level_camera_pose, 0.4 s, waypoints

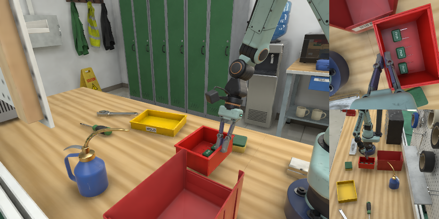R 138 299 456, -27 91 -30, -75 0 66, 3. Camera 402, -2 38 92, 100 5 0
R534575364473591470425500566003

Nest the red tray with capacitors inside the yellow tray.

R517571390462591485463500593000
